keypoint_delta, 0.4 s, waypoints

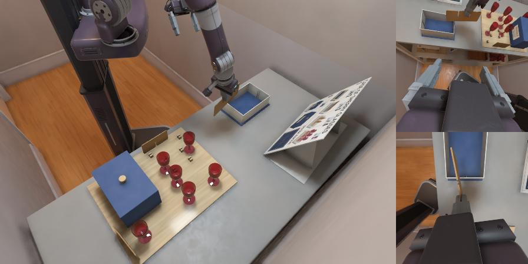R 126 683 718, 17 96 23, 79 0 -62, 2. L -41 544 996, 31 73 -61, -83 -11 -55, 94. Base. Camera 845, 1 79 61, 100 -1 0

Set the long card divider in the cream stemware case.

R604528598516499492505499493 L500500501500500499500500499 B500500500
